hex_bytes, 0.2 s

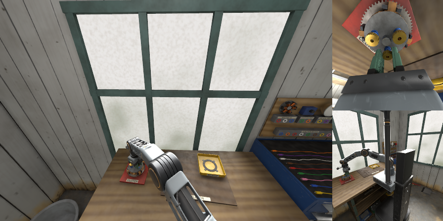R -194 676 506, 0 100 1, 52 0 86, 23. Base. Camera 771, 0 46 89, 100 0 0

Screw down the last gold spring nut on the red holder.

7F87F98018007FC97CFEB800800800
